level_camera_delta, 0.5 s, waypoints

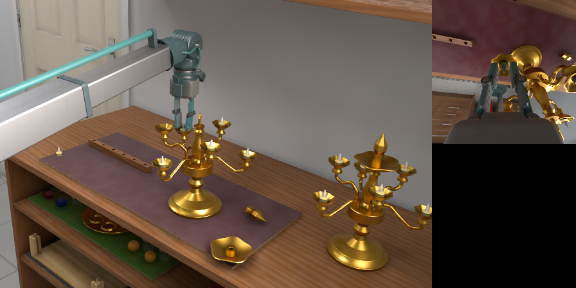R -59 518 1291, 2 100 -3, 91 -3 -41, 22. Base. Camera 721, 3 41 91, 100 -7 0

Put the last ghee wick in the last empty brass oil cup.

R471440510
